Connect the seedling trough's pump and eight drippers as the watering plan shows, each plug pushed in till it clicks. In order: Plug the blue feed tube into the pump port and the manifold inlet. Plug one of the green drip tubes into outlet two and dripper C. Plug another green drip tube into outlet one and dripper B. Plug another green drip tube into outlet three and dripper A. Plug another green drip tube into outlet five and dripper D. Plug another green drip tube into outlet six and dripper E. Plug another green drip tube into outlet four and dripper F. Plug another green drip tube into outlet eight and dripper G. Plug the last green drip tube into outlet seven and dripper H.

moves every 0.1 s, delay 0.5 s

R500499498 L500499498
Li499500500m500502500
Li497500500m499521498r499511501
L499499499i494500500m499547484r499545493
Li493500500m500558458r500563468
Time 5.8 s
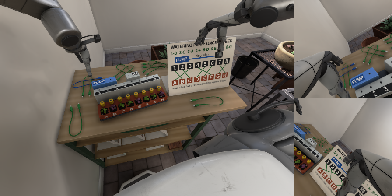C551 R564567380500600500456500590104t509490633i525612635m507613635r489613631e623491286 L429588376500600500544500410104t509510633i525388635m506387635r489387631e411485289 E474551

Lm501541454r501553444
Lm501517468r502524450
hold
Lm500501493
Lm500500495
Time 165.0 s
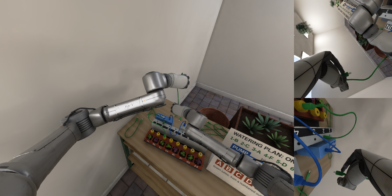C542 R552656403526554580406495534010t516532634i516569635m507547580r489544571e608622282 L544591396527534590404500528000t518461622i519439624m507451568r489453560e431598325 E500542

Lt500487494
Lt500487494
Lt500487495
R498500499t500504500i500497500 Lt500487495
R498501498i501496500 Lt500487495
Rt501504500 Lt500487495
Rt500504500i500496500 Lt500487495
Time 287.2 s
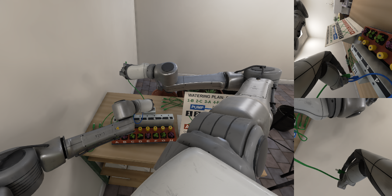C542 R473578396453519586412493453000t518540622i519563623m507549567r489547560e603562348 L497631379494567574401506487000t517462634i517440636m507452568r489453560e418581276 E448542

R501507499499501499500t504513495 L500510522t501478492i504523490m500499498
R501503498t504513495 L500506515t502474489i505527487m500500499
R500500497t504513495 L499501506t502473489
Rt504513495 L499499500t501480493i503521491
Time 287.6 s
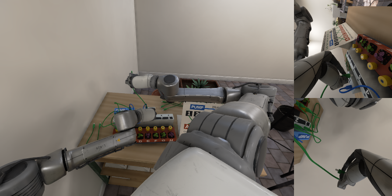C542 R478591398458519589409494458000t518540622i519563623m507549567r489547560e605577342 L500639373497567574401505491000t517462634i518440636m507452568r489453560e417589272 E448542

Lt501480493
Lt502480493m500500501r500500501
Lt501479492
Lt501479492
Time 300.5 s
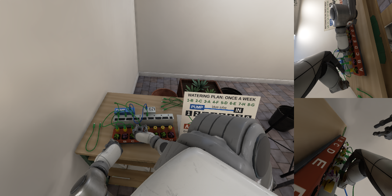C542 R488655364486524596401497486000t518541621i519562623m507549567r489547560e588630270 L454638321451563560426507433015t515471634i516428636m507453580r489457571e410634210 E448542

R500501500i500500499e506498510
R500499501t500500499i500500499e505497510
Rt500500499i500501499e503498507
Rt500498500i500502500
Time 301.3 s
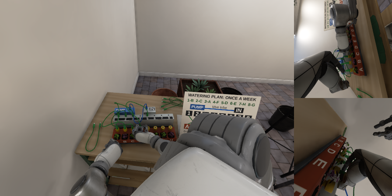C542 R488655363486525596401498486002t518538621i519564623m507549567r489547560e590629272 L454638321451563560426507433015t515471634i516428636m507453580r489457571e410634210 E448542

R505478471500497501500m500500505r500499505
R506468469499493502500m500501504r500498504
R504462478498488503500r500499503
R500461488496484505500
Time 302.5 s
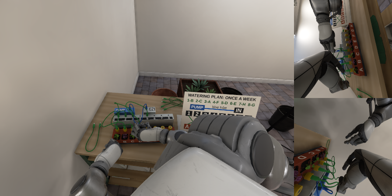C542 R488632349455533583411487457012t516531622i518571624m507547580r489544571e610610284 L454638321451563560426507433015t515471634i516428636m507453580r489457571e410634209 E448542

R501489504497492499500
R501495500499497500500
hold
hold
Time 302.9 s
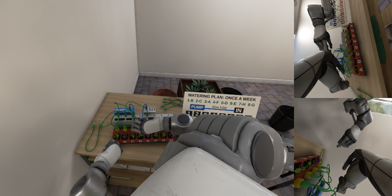C542 R486627351436542564424479438012t516531622i518571624m507547580r489544571e614601300 L454638321451563560426507433015t515471634i516428636m507453580r489457571e410634209 E448542

hold
hold
hold
R499500499
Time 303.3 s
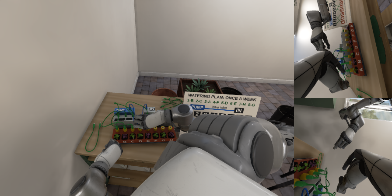C542 R487624352431546556430477432012t516531622i518571624m507547580r489544571e615595308 L454638320451563560426507433015t515471634i516428636m507453580r489457571e410634209 E448542

hold
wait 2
Lt500501500i500498500
Lt498509502i499488502
Lt496523502i499474502
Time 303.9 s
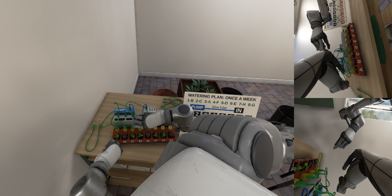C542 R486624352431546556430477432012t516531622i518571624m507547580r489544571e615595308 L454638321451563560426507433015t515471634i516428636m507453580r489457571e410634209 E448542

Lt495532499i500468499
Lt496529497i501474497
Li501485497
hold
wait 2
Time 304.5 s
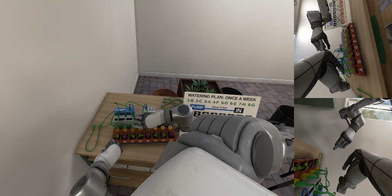C542 R486624352431546556430477432012t516531622i518571624m507547580r489544571e615595308 L454638321451563560426507433031t513481636i516414638m507453580r489457571e410634209 E448542

Rt500499501i500502501
Rt498493507i498511508
Rt495479512i497526512
Rt494466510i499531509
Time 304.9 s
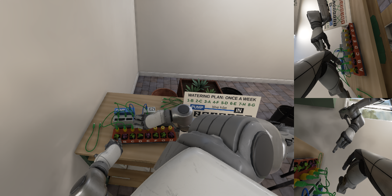C542 R486624352431546556430477432012t516531622i518571624m507547580r489544571e615595308 L454638321451563560426507433073t509510633i517388634m507453580r489457571e410634209 E448542

Rt495469504i501525503
Ri501515498
Rt499491498
hold
hold
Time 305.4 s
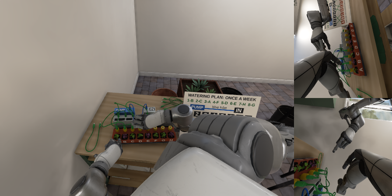C542 R486624352431546556430477432027t514522630i516584633m507547580r489544571e615595308 L454638321451563560426507433072t509510633i517389635m507453580r489457571e410634209 E448542

Ri500501500
hold
B499499494
B498497482
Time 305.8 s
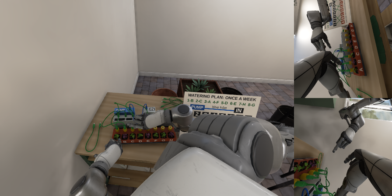C542 R486624352431546556430477432071t509492634i516611634m507547580r489544571e615595308 L454638321451563560426507433072t509510633i517389635m507453580r489457571e410634209 E448542

B497495469
B495494456
B494492445
R501499498 B493491436
B492490429
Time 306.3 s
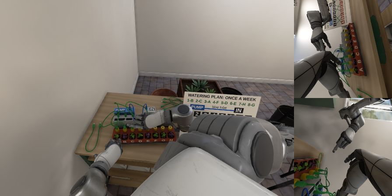C542 R486624352431546556430477432074t509490633i516613634m507547580r489544571e615595308 L454638321451563560426507433072t509510633i517389635m507453580r489457571e411634209 E448542

B491489423
B491488420
B490488419
B490489421
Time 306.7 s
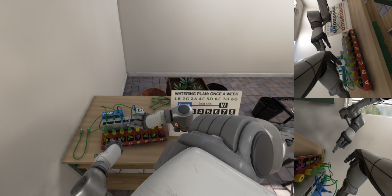C542 R487624352431546556430477432074t509490633i516613634m507547580r489544571e616595308 L454638321451563560426507433072t509510633i517389635m507453580r489457571e411634209 E448542

B491489425
B492490432
B493491441
B495493451
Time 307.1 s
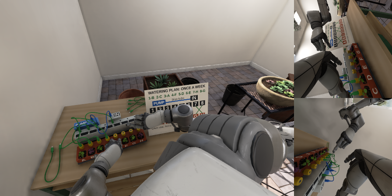C542 R487624352431546556430477432074t509490633i516613634m507547580r489544571e615595308 L454638320451563560426507433072t509510633i517389635m507453580r489457571e411634209 E448542

B496495462
B497497475
B499498488
hold
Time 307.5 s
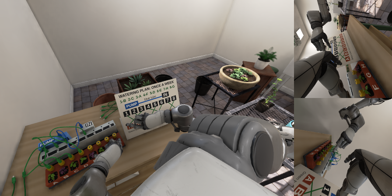C542 R486624352431546556430477432074t509490633i516613634m507547580r489544571e615595308 L453638320451563560426507433072t509510633i517389635m507453580r489457571e410634209 E448542

hold
hold
hold
hold
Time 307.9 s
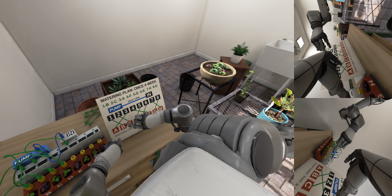C542 R486624352431546556430477432074t509490633i516613634m507547580r489544571e615595308 L453638320451563560426507433072t509510633i517389635m507453580r489457571e410634209 E448542

hold
hold
E512500
E537500
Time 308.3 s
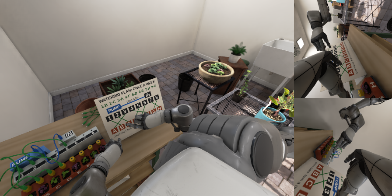C542 R486624352431546556430477432074t509490633i516613634m507547580r489544571e615595308 L454638320451563560426507433072t509510633i517389635m507453580r489457571e411634209 E448542

E572500
E606500
E631499
E644499
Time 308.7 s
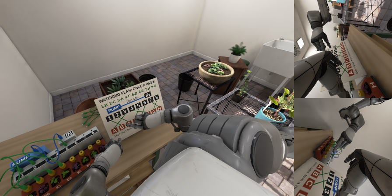C542 R487624352431546556430477432074t509490633i516613634m507547580r489544571e615596308 L454638321451563560426507433072t509510633i517389635m507453580r489457571e410634209 E448542

E643499
E628499
E600499
E563499
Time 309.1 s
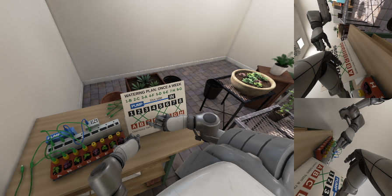C542 R521624350450546574413477456074t509490633i516613634m507547580r489544571e631595271 L481638330471563572410507457072t509510633i517389635m507453580r489457571e407634236 E465542

hold
hold
hold
hold
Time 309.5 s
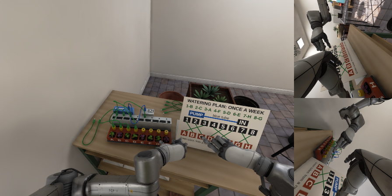C542 R581624319499546589403477510074t509490633i516613634m507547580r489544571e629596192 L536638324515563576401507514072t509510633i517389635m507453580r489457571e422634286 E498542

hold
hold
hold
hold
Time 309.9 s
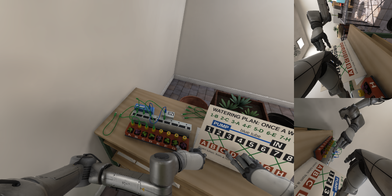C542 R593624305513546588406477525074t509490633i516613634m507547580r489544571e621596172 L549638317527563573405507529072t509510633i517389635m507453580r489457571e432634298 E507542

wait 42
Le500494510
Le499481530
Le499468545
Le502461550
Le506457548
Le510455545
Le513452542
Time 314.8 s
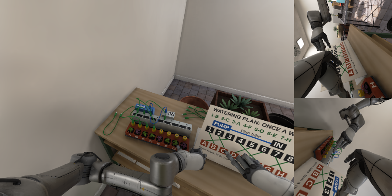C542 R593624305513546588406477526074t509490633i516613634m507547580r489544571e621596172 L549638317527563573405507529072t509510633i517389635m507453580r489457571e432633299 E507542

Le517450539
Le521449535
Le524448531
Le528446527
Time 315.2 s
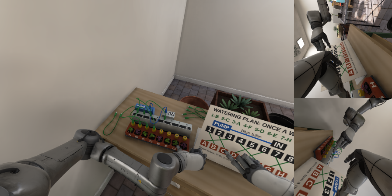C542 R593624305513546588406477526074t509490633i516613634m507547580r489544571e621596172 L549638317527563573405507529072t509510633i517389635m507453580r489457571e432619318 E508542

Le531446522
Le534446517
Le531454511
hold
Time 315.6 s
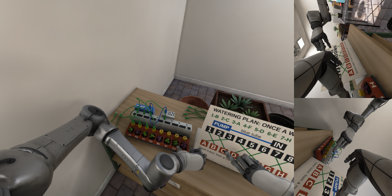C542 R593624305513546588406477526074t509490633i516613634m507547580r489544571e621596172 L549638317527563573405507529072t509510633i517389635m507453580r489457571e438599333 E508542

hold
hold
hold
hold
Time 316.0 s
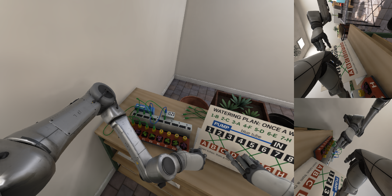C542 R593624305513546588406477526074t509490633i516613634m507547580r489544571e621596172 L549638317527562573405507529072t509510633i517389635m507453580r489457571e450578343 E508542

hold
L502494502500508502500t501496501i500502501e497481505
L505489506500515504500t501493501i499506501e495465508
L506487510499519505500t502490500i500509500e489458509
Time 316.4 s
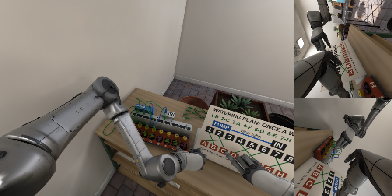C542 R593625305513546588406477526074t509490633i516613634m507547580r489544571e621596172 L549638317527563573405507529072t509510633i517389635m507453580r489457571e454572344 E507542

L506488511498520504500t502490500i500510500e485463507
L505488512498520504500t502491500i500509500e483469505
L503488512499520505500t502491497i500509497
L502488512499520505500t502490493i500510493
L501488513498520505500t503490490i500510490
